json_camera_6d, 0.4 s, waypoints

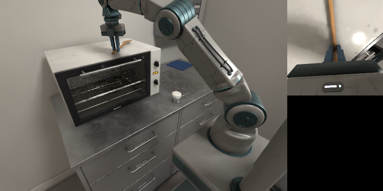R -146 -247 753, 4 78 62, 98 8 -16, 11. Camera 1444, -2 -83 -55
{"arm": {"position": [-0.146, -0.247, 0.753], "rotation": [0.174, -0.616, 0.768, 0.984, 0.078, -0.160], "gripper": 0.011}}

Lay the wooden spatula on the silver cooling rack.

{"arm": {"position": [-0.129, -0.272, 0.723], "rotation": [0.174, -0.618, 0.767, 0.984, 0.080, -0.160], "gripper": 0.000}}
